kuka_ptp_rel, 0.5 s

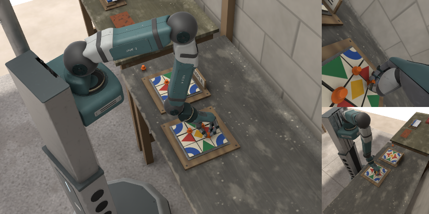R joints 39 69 124 -56 -18, 391 -260 44, -1 -23 -97, 91 -41 8, 5, tips 15 35 124, 24 55 125, 6 55 125. Torso joints 846. Base. Camera -341 -928 1340, 40 53 -75, 74 -67 -7

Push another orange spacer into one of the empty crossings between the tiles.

PTP_REL {A1 0.15, A2 0.21, A3 -0.40, A4 0.57, A5 -0.20}
GRIP(0.0)
SET_thumb({thumb_x 0.0, thumb_y -2.3, thumb_z 0.6})
SET_middle({middle_x 0.1, middle_y 1.6, middle_z 0.3})
